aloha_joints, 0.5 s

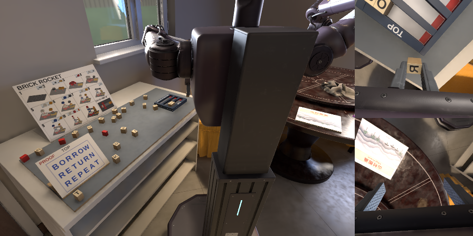R joints -4 130 -4 105 -70 36 112, 399 -467 279, 0 0 -100, 0 100 0, 110. L joints 96 15 -113 65 -72 14 48, 583 107 86, -1 0 -100, 100 -5 0, 25. Torso joints 688. Base. Camera -506 201 582, 84 -2 -53, -3 -100 -1
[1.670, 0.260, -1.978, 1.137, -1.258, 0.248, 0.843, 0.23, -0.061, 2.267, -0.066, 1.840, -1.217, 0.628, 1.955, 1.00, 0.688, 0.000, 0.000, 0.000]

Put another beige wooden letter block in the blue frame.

[1.706, 0.526, -1.991, 1.392, -1.239, 0.179, 1.612, 0.00, -0.063, 2.268, -0.067, 1.837, -1.217, 0.629, 1.952, 1.00, 0.687, 0.000, 0.000, 0.000]
